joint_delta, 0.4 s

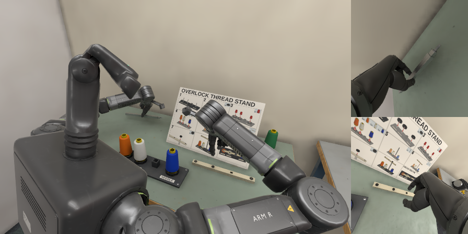R joints 104 40 -69 121 62 -100 74, 513 -121 887, 0 0 -100, 100 0 0, 17, tips 15 24 124, 15 69 125, 7 43 74, -10 40 66, -21 39 59. L joints 91 49 -70 77 36 -90 39, 646 457 787, -22 40 -89, -90 -43 3, 2, tips 15 -35 124, 16 -59 126, 7 -44 67, -10 -40 59, -21 -39 54. Torso joints 126. Base. Camera -30 -364 1333, 68 56 -47, 64 -77 1

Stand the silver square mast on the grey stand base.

R499500500500500500500501t500500500i501499501m500500500r500500500l500500500 L557516574477652469344498t501487495i502514495m500499496r500499499l500499498 B500500500
